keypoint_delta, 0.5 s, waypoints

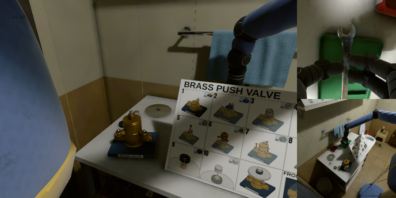R 331 424 721, 6 99 15, 26 -16 95, 6, tips 0 -15 159, 15 13 161, -15 13 161. Camera 1276, -2 42 91, 100 4 0

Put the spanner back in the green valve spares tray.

R548506504503499509502500497t500505497i500496498m500494497
